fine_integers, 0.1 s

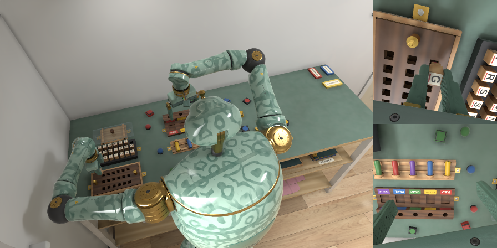R 410 -37 319, 0 0 -100, 0 100 0, 110. L 487 405 73, 0 1 -100, 97 -25 0, 18. Base. Camera -276 251 1140, 58 -25 -77, -46 -88 -6
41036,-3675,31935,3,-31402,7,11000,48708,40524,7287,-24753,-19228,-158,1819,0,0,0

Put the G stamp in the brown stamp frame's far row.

41038,-3698,31937,5,-31407,2,11000,48659,40335,7030,-24755,-19238,-171,1108,-9,3,2
